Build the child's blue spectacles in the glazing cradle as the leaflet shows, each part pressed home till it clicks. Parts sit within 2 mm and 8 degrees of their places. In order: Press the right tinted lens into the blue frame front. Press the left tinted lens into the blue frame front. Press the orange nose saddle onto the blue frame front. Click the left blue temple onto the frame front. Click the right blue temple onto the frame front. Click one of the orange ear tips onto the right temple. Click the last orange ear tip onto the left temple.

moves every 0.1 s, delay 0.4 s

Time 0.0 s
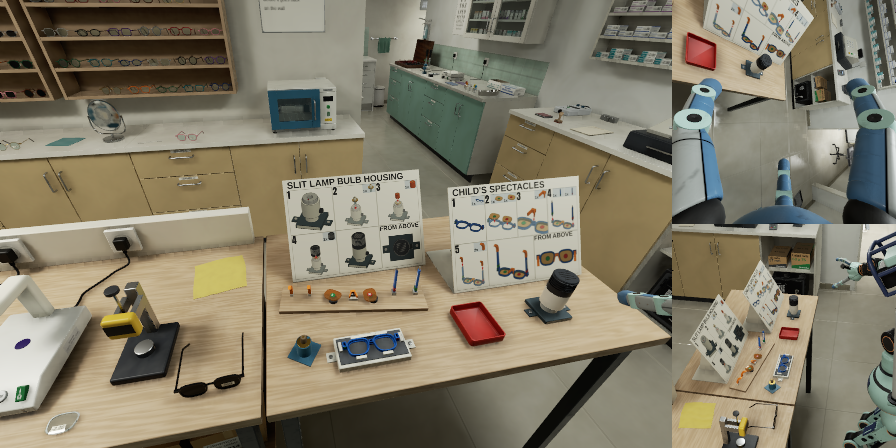C535 R608565307546554571588461473142t500418647i571541647m429541647e524522196

hold
B505501500
B518505500
B532509500
B541511500
B540511500
B529508500
B512504500
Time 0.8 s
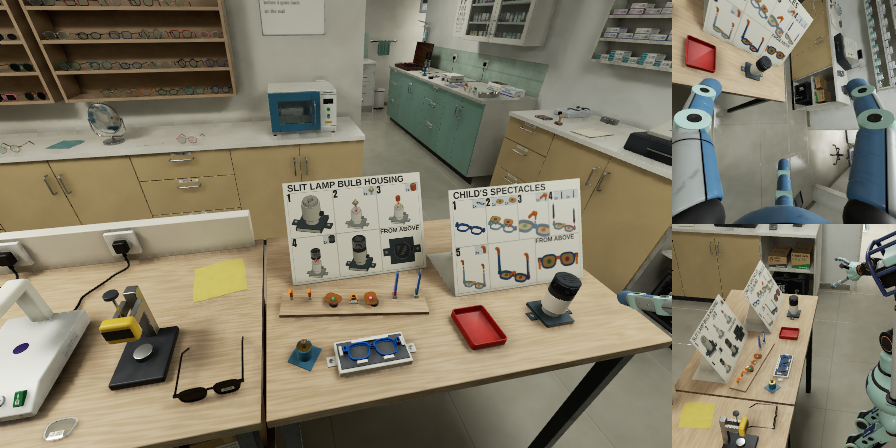C534 R608565307546553571588461473142t500418647i571541647m429541647e524523196

hold
hold
hold
hold
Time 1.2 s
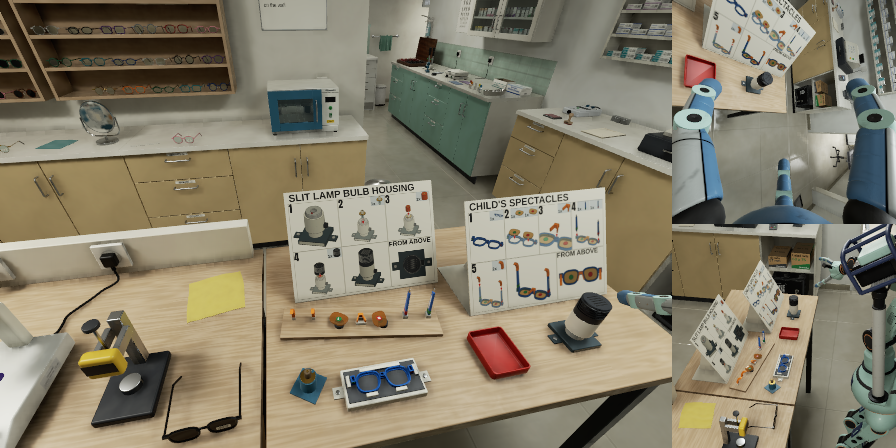C535 R608565306546554570588461473142t500418647i571541647m429541647e524522194

hold
hold
hold
hold
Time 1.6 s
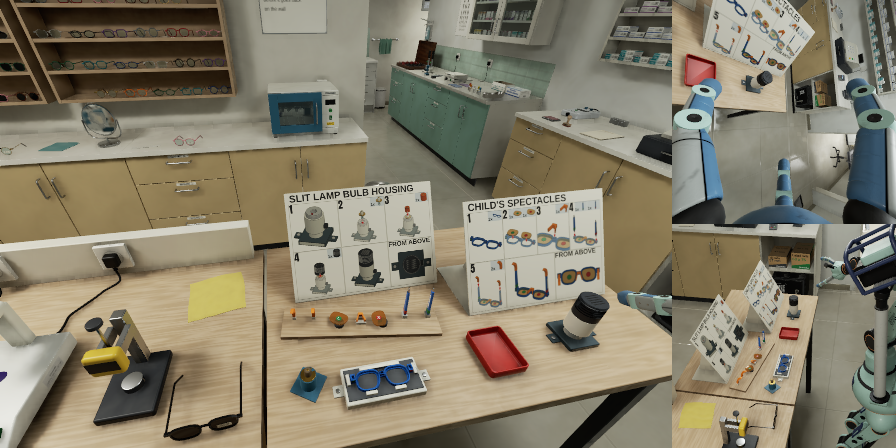C534 R608565307546554571588461473142t500418647i571541647m429541647e524522197

hold
R494499500
R488499499
R487500499
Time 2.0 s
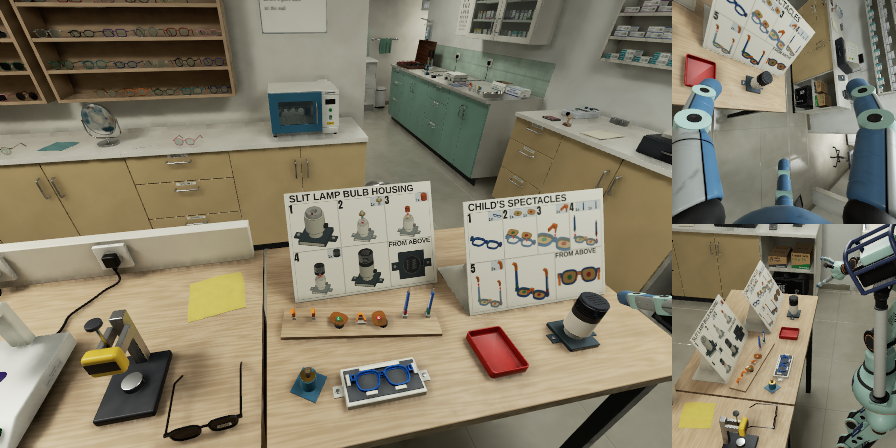C534 R608565307546554571588461473142t500418647i571541647m429541647e524522196

R489501499
R494501500
hold
hold
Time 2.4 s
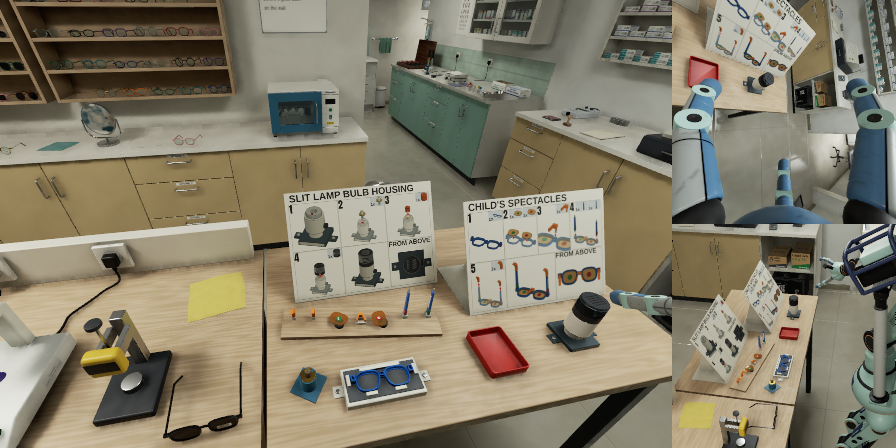C535 R605565306546554571588461473142t500418647i571541647m429541647e525523193

hold
hold
hold
hold
hold
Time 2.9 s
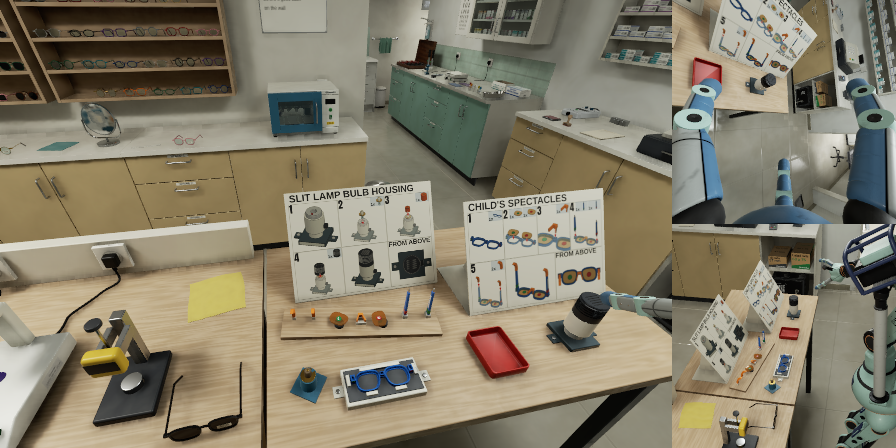C535 R603565306546554571588461473142t500418647i571541647m429541647e526524190

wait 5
R494503507497500502500t500505500i495497500m505497500
R489506514494500504500t500512500i490494500m510494500
R487508517492499505500t500511500i490494500m510494500
R486509517490499507500t500509499i491495499m509495499
R484510518488499509500t500506500i491495500m509495500
R484512520487498510500t500505500i490495500m510495500
R484513521487497511500t500506500i490494500m510494500
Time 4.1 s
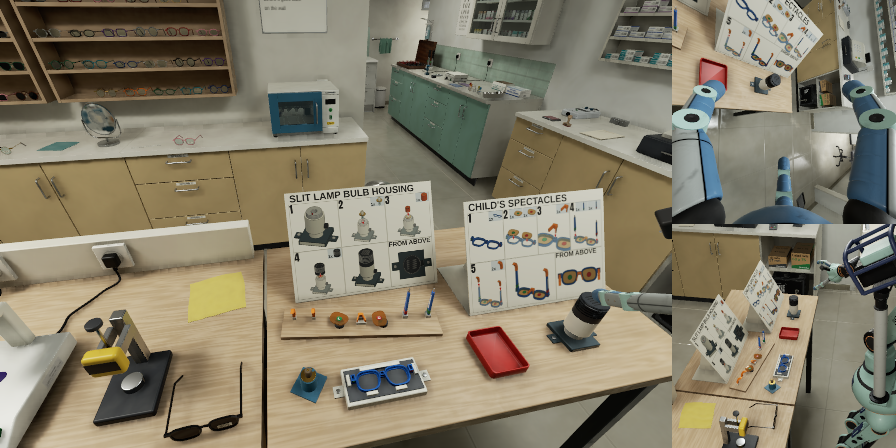C534 R600566309544558568589462475135t500424647i565537647m435537647e532522190

R483514522487497512500t500507500i490494500m510494500
R481516523487496512500t500508500i490494500m510494500
R479518525488496513500t500508500i490494498m510494498
R476521529491496512500t500508500i490494494m510494494
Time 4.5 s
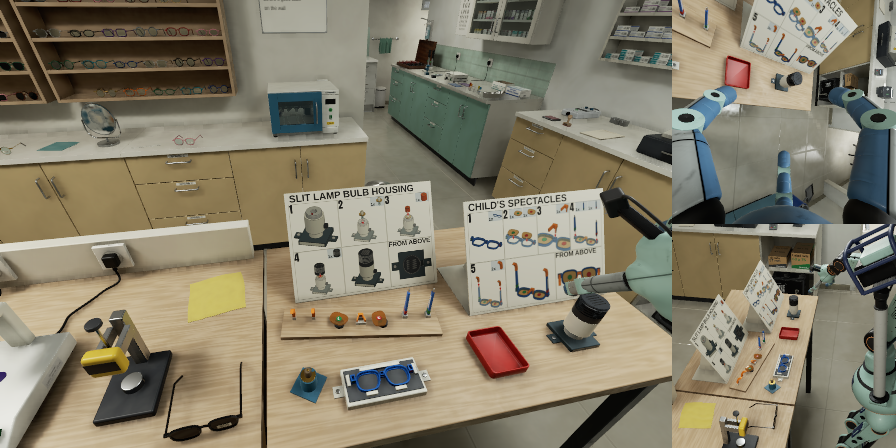C535 R593571317535574558594470482109t500435647i553531647m447531647e543517199

R474524532495496509500t500509500i490494490m510494490
R472527533498497507500t500509500i494497493m506497493
R471527532500498505500t500512494i496498494m504498494
R471527532501499503500t500512490i497498495m503498495
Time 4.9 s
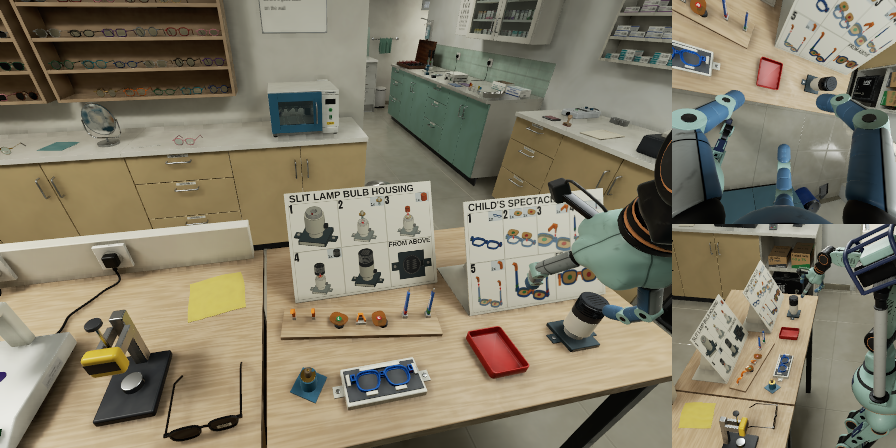C535 R584579326517589542599485492084t500444647i541523646m459523646e550513217

R471529532502499503500t500511488
R472529532502499503500t500510496i493496497m507496497
R472529531502500503500t500499501i500500499m500500499
R473530531502500503500t500499498i501501500m499501500
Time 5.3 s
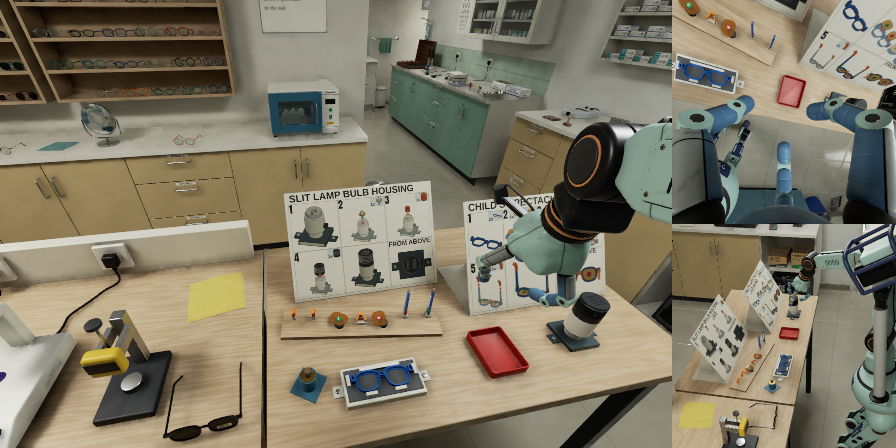C535 R572590340506593538600495497060t500457645i531518637m469518637e555514233

R473531531501500502500t500499497
R473532530498501500500
R474533530494501499500
R475534529489501499500t500501499
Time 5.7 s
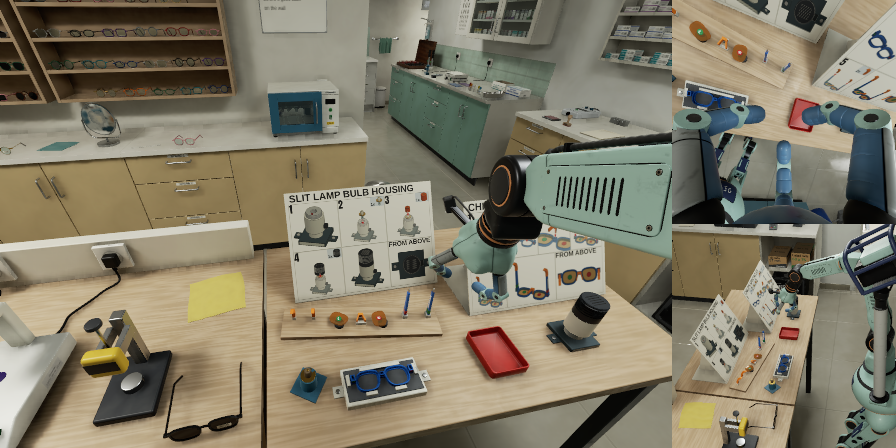C535 R559603354502592538600499497044t500468637i526515633m474515633e556516248

R478532526485502499500
R482530522485501500500
R486528517486500501500
R490524512489500502500
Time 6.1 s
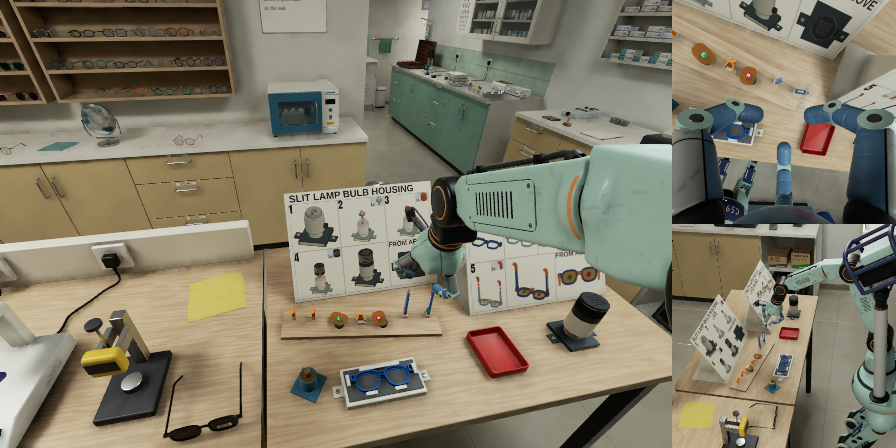C534 R547617368502594534600499496049t500467634i528516633m472516633e553524267

R493522509491500502500
R496518505494500502500
R498515503496500502500
R500508501498500501500
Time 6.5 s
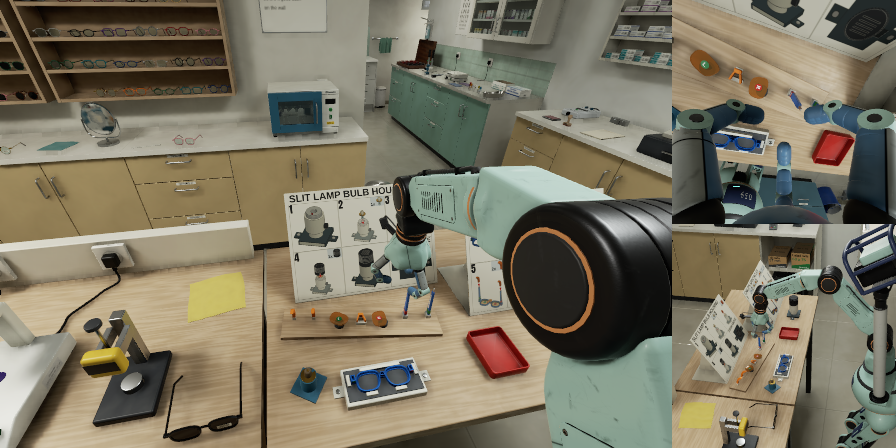C535 R540629376503599514600497495048t500468633i528516633m472516633e548540288

R500503501
hold
hold
R500495500500506500500
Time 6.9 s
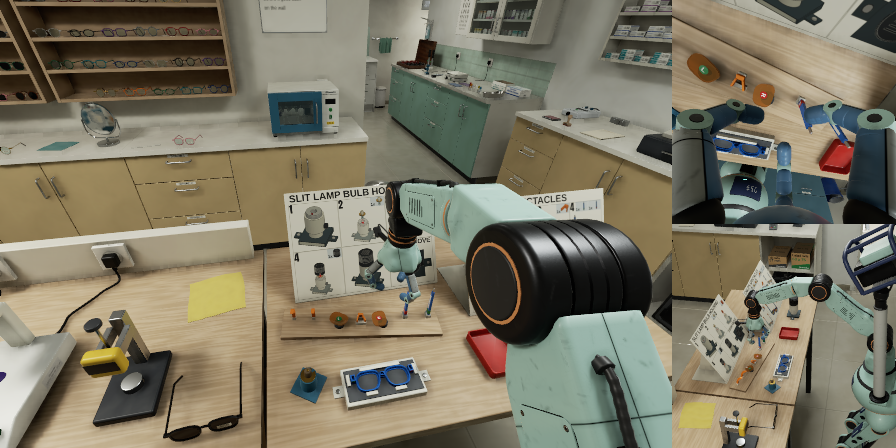C535 R537639379500600500600500495048t500468633i528516633m472516633e547549297

R499491499500512500500
R498487498500517500500
R496485498500521500500
R494483497500525500500
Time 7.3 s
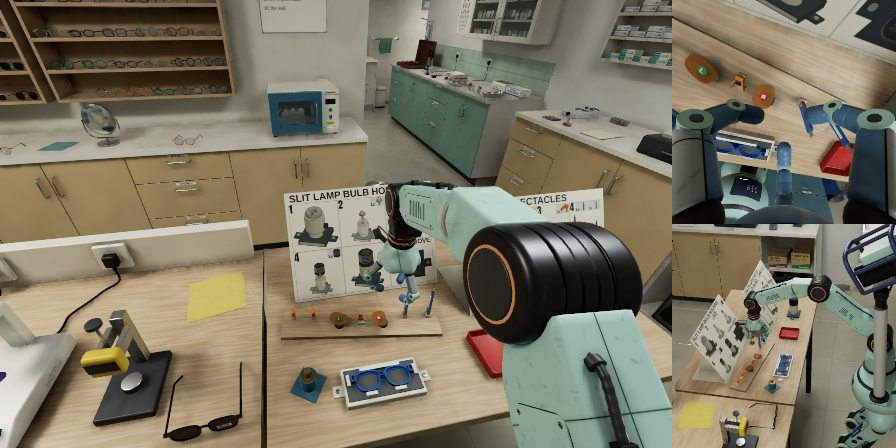C535 R536639379500600500600500493048t500468633i528516633m472516633e547550298

R491484495500528500500
R487491494500529500500
R486502493500529500500
R489512495500530500500
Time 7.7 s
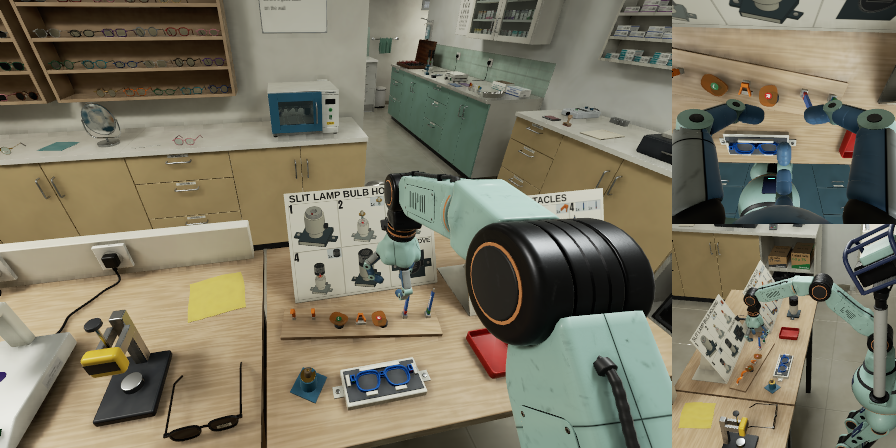C535 R535634379500600500595500470048t500468633i528516633m472516633e547548296

R493518497500529500500
R496522498500526500500
R497523499500521501500
R498523499500512501500
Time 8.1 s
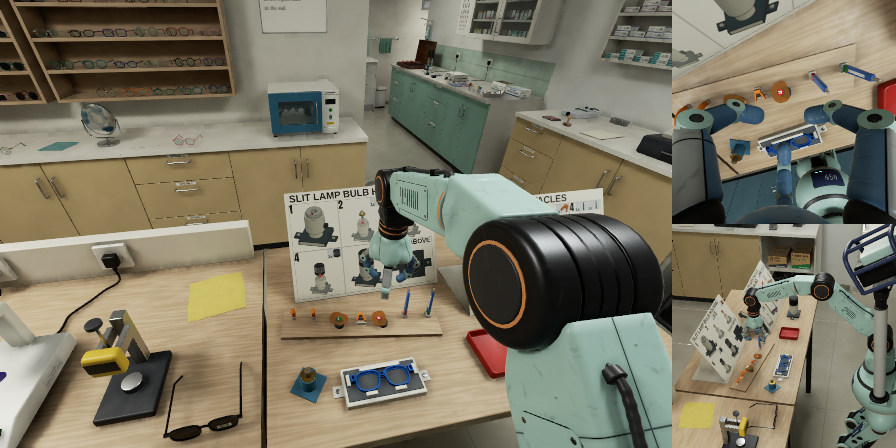C535 R530631376500600500570500428048t500468633i528516633m472516633e545545294

R499523500
R499520500
R500515500
R500508499
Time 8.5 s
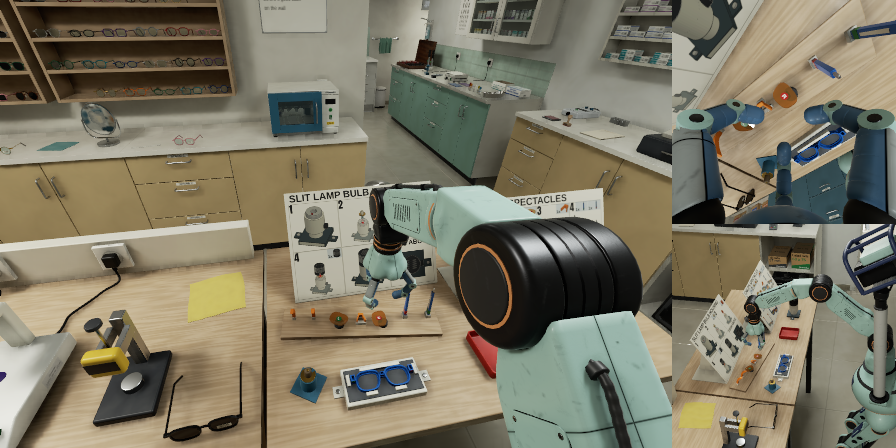C535 R528641375500600500540500408048t500468633i528516633m472516633e544547295

hold
R500500500
hold
R500501500
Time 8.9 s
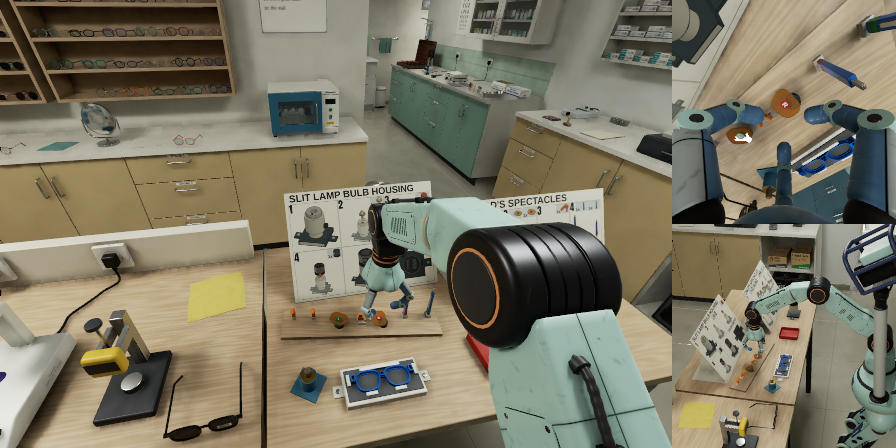C535 R528649375500600500539500408048t500468633i528516633m472516633e544550297

R500508500
R500515500
R500519500500500499500
R500519500
R500516500
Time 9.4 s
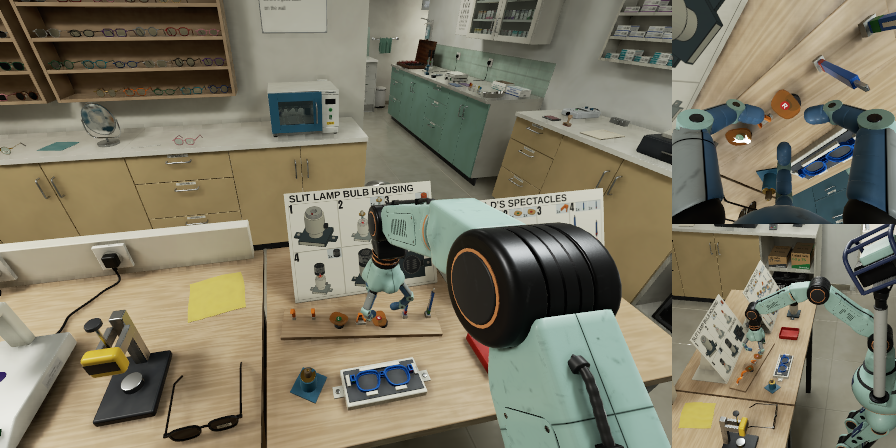C535 R528650375500600500539500408048t500468633i528516633m472516633e544550298

R500513500
hold
R500502500
hold
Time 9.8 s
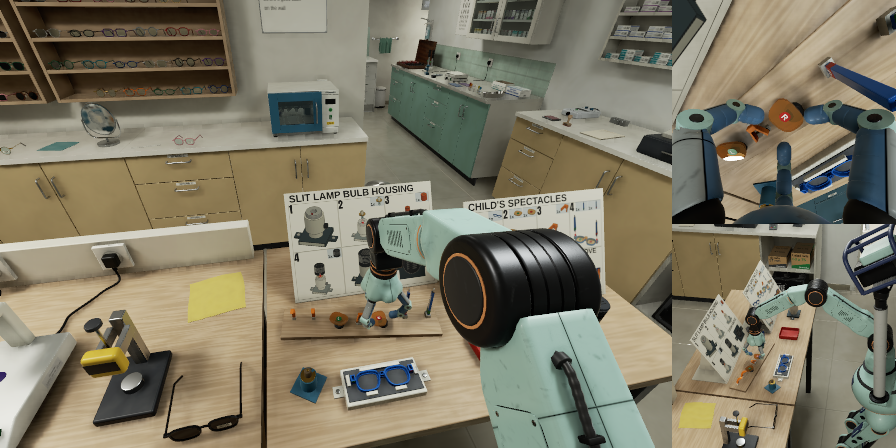C535 R528658375501600500539500408048t500468633i528516633m472516633e543554300

hold
Rt500504500i496497500m504497500
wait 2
Rt500502500i495497500m505497500
Rt500507500i495498500m505498500
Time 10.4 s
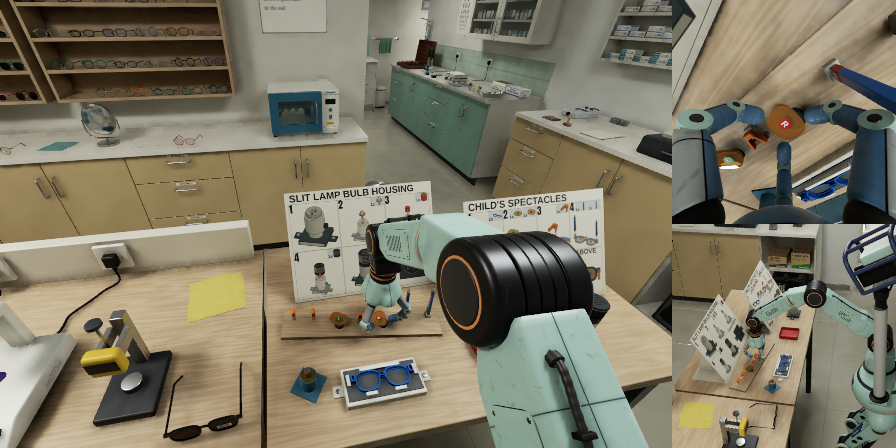C535 R528660375501600500539500408048t500468633i528516633m472516633e543555301

Ri495498500m505498500
Rt500500499i499500499m501500499
Rt500501498i496497497m505497497
Rt500502497i494496496m506496496
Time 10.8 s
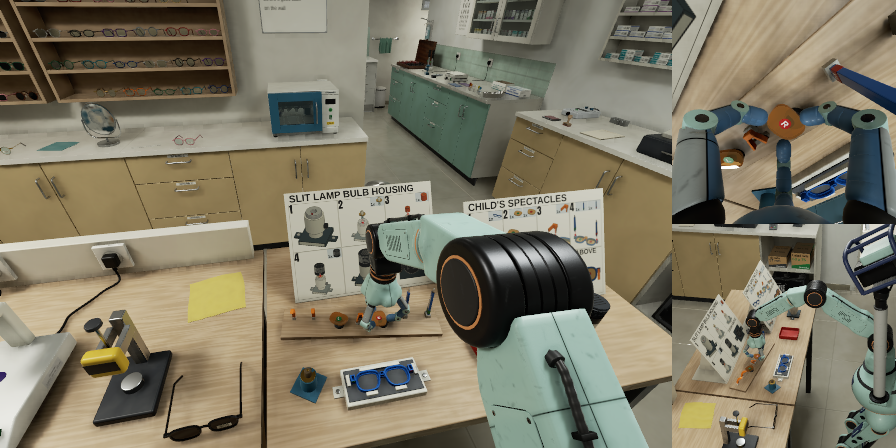C535 R528660375501600500539500408038t500472633i524513633m476513633e543555301

hold
Rt500504498m507497496
Ri493497497
hold
